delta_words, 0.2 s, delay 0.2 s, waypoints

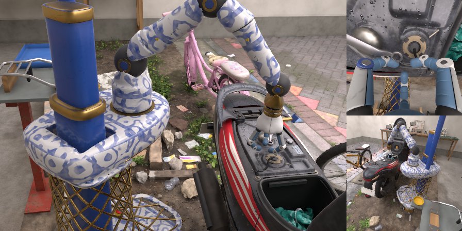R 337 674 986, 1 100 7, -26 7 -96, 28, tips 0 -21 132, 19 11 132, -19 11 133. Base. Camera 705, 1 49 87, 100 -3 0

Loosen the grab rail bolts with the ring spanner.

R right 13 near 4 ccw 1 close 1t500501499i500500500m501500500 B500500500
